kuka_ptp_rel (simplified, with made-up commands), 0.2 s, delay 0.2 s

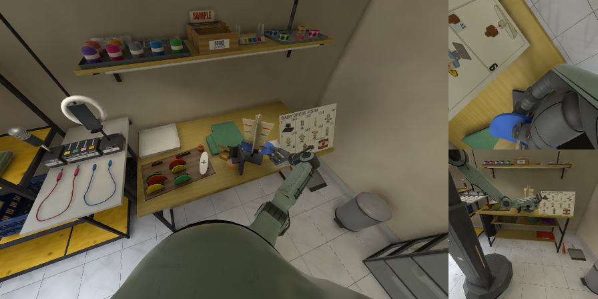R joints 53 34 64 47 -85 104, 654 -409 923, 91 41 -8, -7 -5 -100, 0, tips 20 46 148, 32 63 150, 2 63 149, -13 52 67. Torso joints 652. Base. Head -10 49. Camera 106 -14 1629, 64 -11 -76, -17 -99 0

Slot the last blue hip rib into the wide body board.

PTP_REL {A1 0.10, A2 0.27, A3 -2.29, A4 1.12, A5 1.04, A6 -1.09}
SET_thumb({thumb_x -0.9, thumb_y -0.1, thumb_z 0.0})
SET_index({index_x -0.2, index_y -0.8, index_z -0.9})
